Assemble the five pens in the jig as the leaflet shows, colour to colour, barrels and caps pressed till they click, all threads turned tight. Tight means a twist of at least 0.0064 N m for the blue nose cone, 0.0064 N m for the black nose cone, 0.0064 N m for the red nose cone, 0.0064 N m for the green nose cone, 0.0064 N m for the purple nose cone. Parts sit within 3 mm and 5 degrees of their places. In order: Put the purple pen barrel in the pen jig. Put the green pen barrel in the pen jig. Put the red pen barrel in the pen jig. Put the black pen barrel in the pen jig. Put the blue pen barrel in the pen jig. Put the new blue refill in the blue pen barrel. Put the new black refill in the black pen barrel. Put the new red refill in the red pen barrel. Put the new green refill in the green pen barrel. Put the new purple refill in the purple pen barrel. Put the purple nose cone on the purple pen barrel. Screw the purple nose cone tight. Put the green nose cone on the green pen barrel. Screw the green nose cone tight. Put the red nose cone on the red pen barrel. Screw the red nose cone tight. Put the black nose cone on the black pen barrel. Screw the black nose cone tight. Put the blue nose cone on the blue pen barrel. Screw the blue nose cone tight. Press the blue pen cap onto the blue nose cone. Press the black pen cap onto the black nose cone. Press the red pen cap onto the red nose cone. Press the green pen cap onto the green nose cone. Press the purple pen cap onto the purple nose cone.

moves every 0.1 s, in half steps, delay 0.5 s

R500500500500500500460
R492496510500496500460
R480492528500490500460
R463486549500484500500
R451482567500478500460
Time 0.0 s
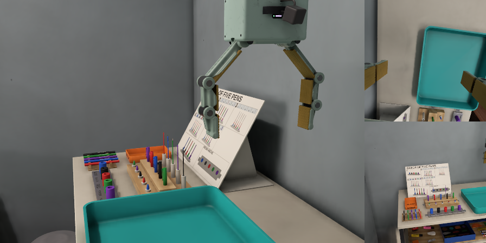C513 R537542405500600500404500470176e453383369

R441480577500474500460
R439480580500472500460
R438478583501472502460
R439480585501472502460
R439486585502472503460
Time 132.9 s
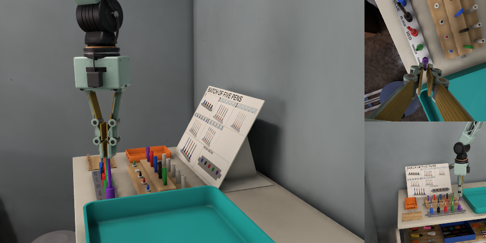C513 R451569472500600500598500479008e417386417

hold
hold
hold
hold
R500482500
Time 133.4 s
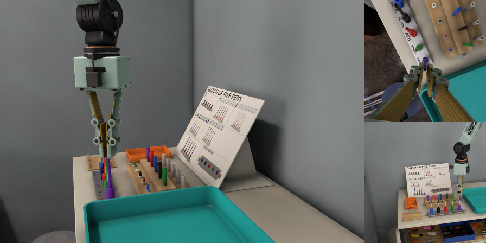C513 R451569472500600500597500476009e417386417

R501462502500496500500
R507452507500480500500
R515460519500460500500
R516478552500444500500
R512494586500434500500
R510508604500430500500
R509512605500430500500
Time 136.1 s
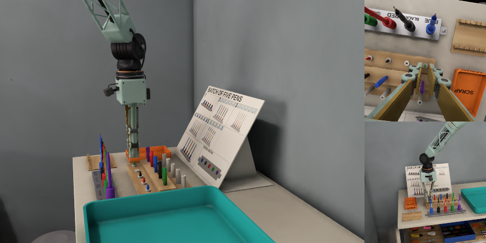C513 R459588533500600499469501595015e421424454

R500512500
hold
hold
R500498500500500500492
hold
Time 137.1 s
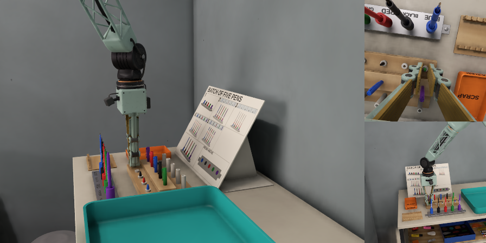C513 R459596533500600500469500595012e423428456

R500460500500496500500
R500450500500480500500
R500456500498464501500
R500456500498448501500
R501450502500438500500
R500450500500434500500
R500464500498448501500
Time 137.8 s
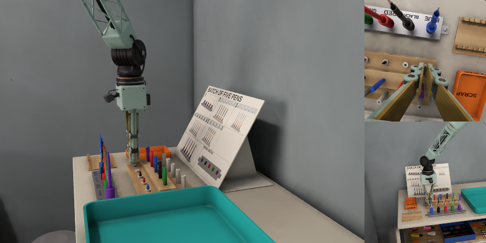C513 R459591533500600500468500595007e422426455

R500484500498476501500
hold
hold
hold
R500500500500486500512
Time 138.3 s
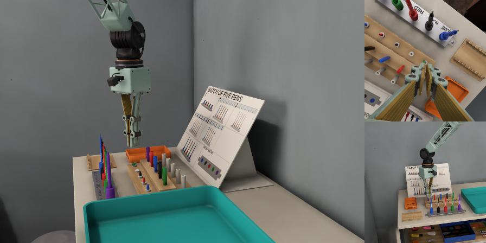C513 R459578533500600500427500568004e420418450

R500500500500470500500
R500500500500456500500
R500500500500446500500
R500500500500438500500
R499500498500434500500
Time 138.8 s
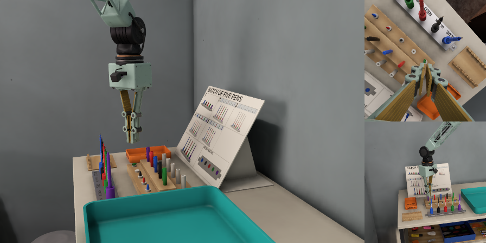C513 R459576533500600500420500560004e419417450

R499500498500434500500
R501500497500436500500
R502500499500434500500
R500500500500434500500
R499500498500436500500
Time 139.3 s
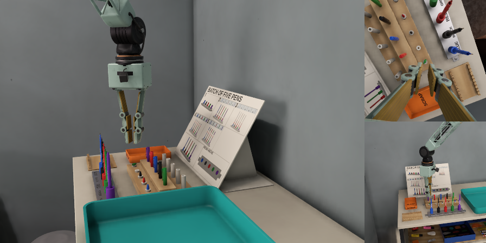C513 R459576533500600500403500526016e419417450

R499500498500434500500
R501500497500434500500
R501500497500434500500
R500500500500434500500
R500500500500436500500
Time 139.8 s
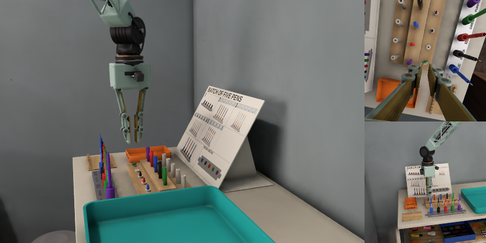C513 R459576532500600500410500457016e419417449

R499502498500436500500
R501500497500434500500
R500498500500434500500
R500500500500434500500
R499500498500434500500
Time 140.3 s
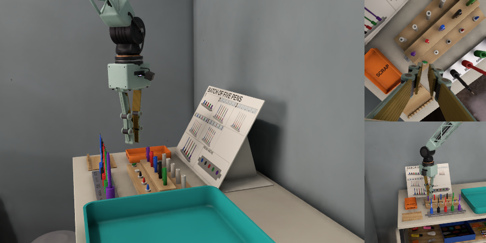C513 R458576532500600500448500415016e419417449

R501500497500436500500
R501502497500436500500
R500508500500434500500
R500530500500438500500
R500548500500446500500
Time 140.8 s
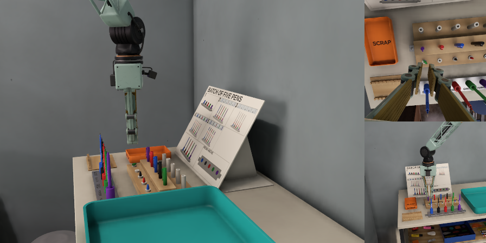C513 R458576532500600500515500401016e419416449

R500552500500462500500
R500536500500478500500
R499518498
R500506500
hold
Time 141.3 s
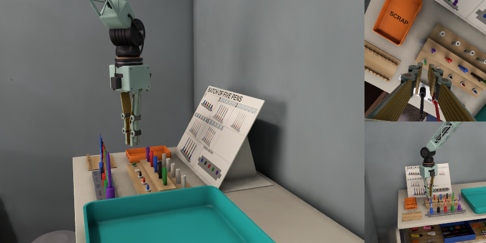C513 R458579531500600500570500428016e420418450

hold
R499514498
R498528497
R499534498
R499528498
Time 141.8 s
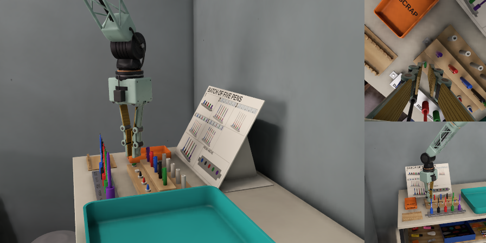C513 R458587531500600500583500444016e421423453

R500522500
R500516500
hold
hold
R500500500500500500484
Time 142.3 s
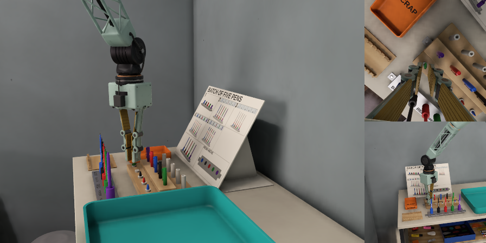C513 R458592531500600500582500443016e422425454

hold
hold
hold
hold
hold
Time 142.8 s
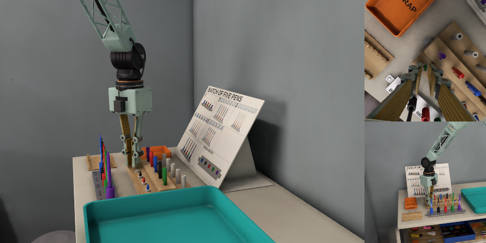C513 R458595531500600500582500443016e423427456

R500482500
R497464502
R480456516500510500500
R459466535500522500500
R441480548497530499500
R431492554500534500500
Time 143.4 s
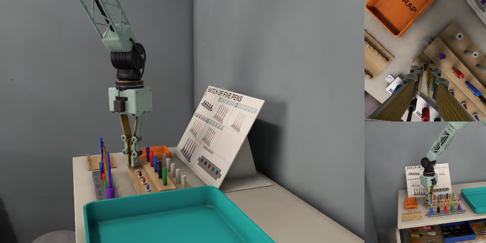C513 R458595531500600500582500443008e423427456

R428502558500536500500
R429502560501538502500
R428502558503538501500
R430502557503536501500
R434512552503532501500
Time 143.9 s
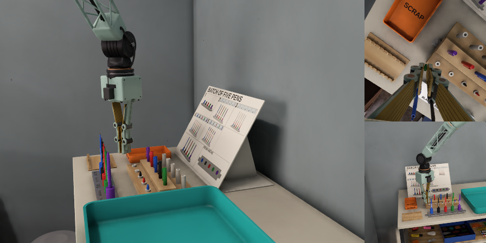C513 R448586539500600499571499429008e416424456

R444528545503528501500
R466542528504518502500
R486548512504508502500
R499550503
R500542500
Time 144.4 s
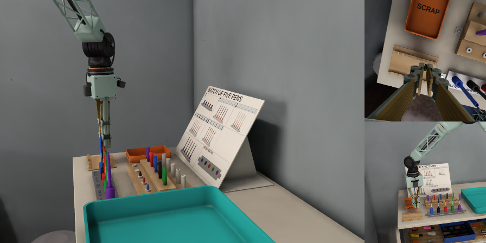C513 R429587555501600499542499409008e403430465

R502530499
R502518499500500500510
R502506499500500500508
R500502500
hold
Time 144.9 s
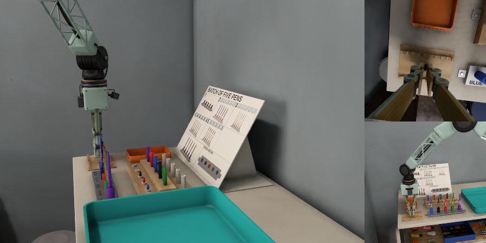C513 R422598560500600500531500405008e399439471

hold
hold
hold
hold
R507500503
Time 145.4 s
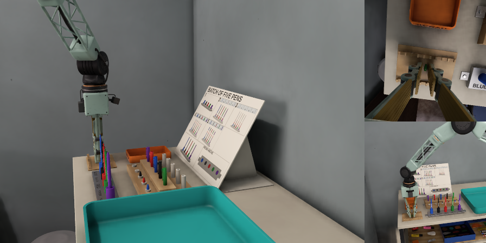C513 R422602560500600500531500405016e400441472

R513500505500498500500
R515502504
R512504504
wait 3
R500504500500500500492
R501504502500500500492
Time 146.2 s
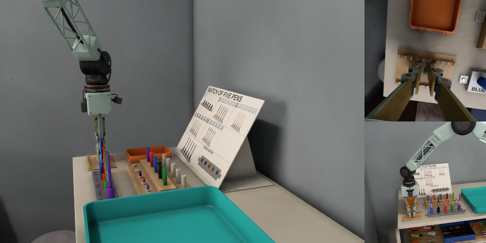C513 R424602561500600500532500405016e401442473

R501504502500500500492
R500504500
R499502498500500500491
hold
hold
hold
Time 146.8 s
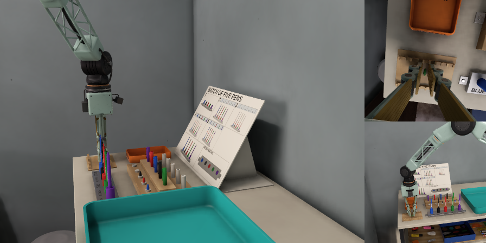C513 R425602561500600500531500405012e402443473

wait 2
R500484500
R500466500
R500452500
R501448502
R500430500
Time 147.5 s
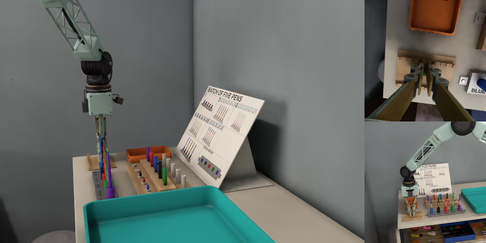C513 R425602561500600500531500405007e402443473

R500410500
R500394500
R500394500
R502394489
R505402472
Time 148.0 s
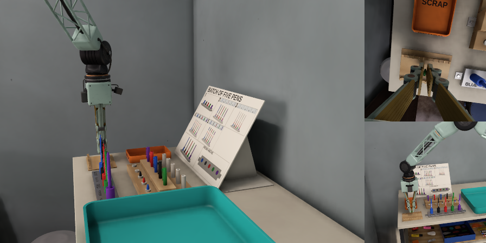C513 R425593561500600500531500405007e401437470

R512434439
R518470408
R522490393
R523496392497502499500
R523500392498502494500
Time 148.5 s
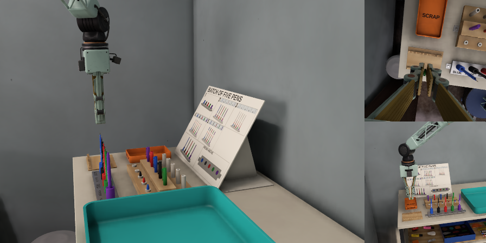C513 R426562559500600501531501405007e399422461

R521502396498500487500
R518498420501500477500
R511500449503502469500
R507500464505502465500
R506500474506500467500
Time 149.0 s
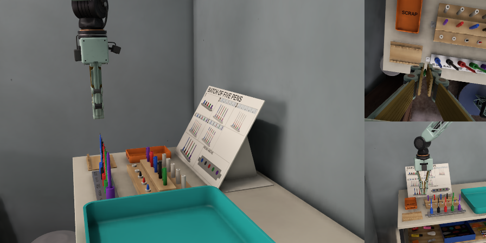C513 R431556534501600503531502405007e400402444

R505498479507500471500
R505500482506500474500
R505502482506500474500
R505500482506500474500
R503500483506500474500
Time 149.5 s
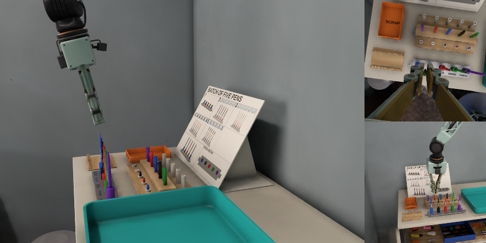C513 R434556516523597509530501405007e393389431

R503500483508502473500
R505500482507502471500
R505500479507500468500
R506500474510500464500
R507500471512500461500
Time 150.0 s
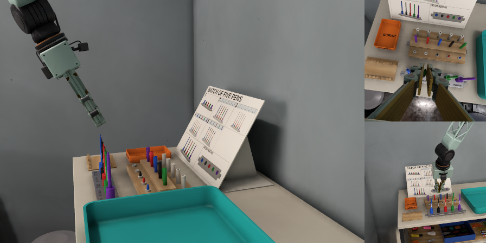C513 R436556510545588515531501405007e385386429

R509500467515502454500
R510498464516502448500
R508498466516502445500
R508500466516502448500
R507500468514502449500
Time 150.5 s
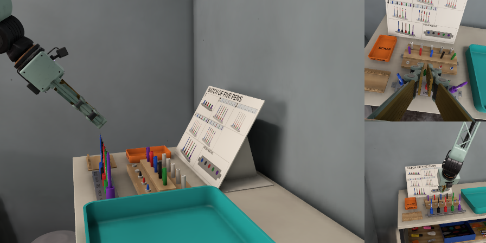C513 R438556503567571522531500405007e376388434

R506500469513504452500
R506500469515504454500
R506506469514502457500
R505510472514502459500
R503520479511502466500
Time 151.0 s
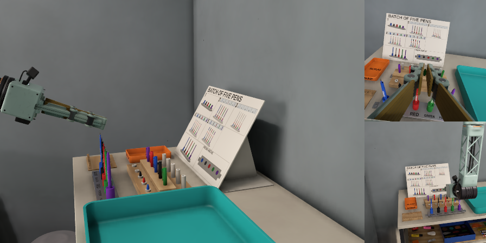C513 R440555493589534530532501405007e366406453

R500534490507502478500
R501542497
R500538500501500497500
R500526500
hold
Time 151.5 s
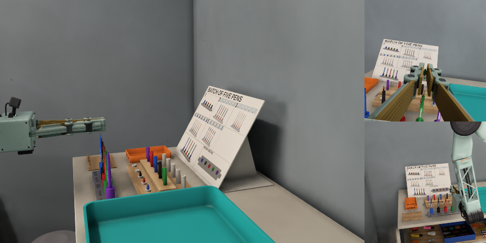C513 R442556484595497531531500405007e361438475

hold
hold
R496504498
R495510496
R496512498
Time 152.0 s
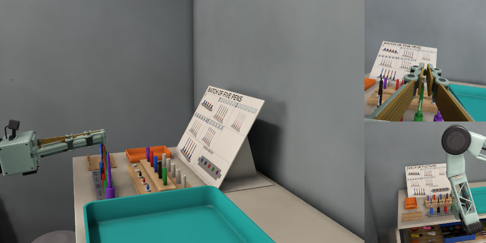C513 R442564484595489531531500405007e361458484

R500510500
R500510500
R500512500
R501514502
R504516502
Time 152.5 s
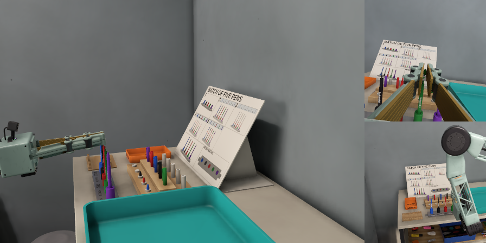C513 R441566483595490531531500405007e361459484

R503514501
R500510500
R498506501
hold
hold
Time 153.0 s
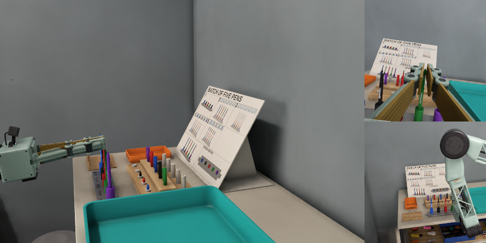C513 R441569483595490531531500405007e361462485

hold
R500500500500500500510
hold
hold
hold
hold
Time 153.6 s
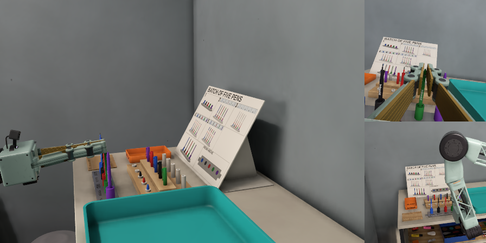C513 R441571484595490531531500405007e361465486

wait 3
R488486496
R476474492498500501497
R474470491497500509500
R483476492494500519500
R493482497492502527500
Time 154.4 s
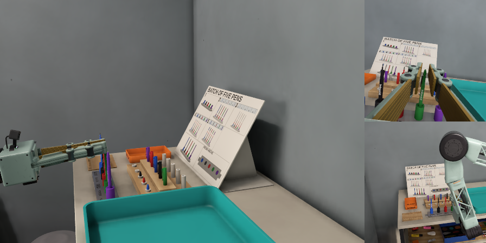C513 R441571484595490531531500405018e361465486

R504488502490502531500
R511492502488502535500
R511492502487500538500
R509492503488500539500
R508492502488500539500
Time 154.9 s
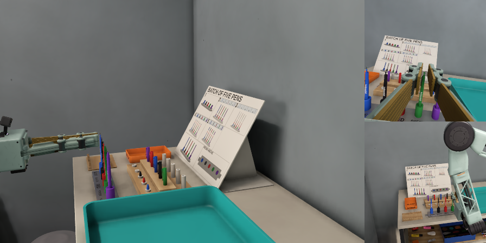C513 R436565482595500532532500405015e355453482

R508492504487500538500
R508492502487500538500
R509492503488500539500
R508492502490500538500
R508492502490500538500
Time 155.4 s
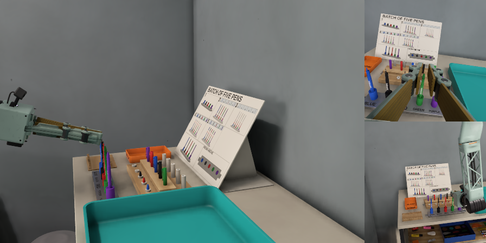C513 R439563483590532529531500405015e362421465

R509492503488498539500
R510490500487498538500
R508490502489498537500
R507492503491500533500
R507494503493500529500
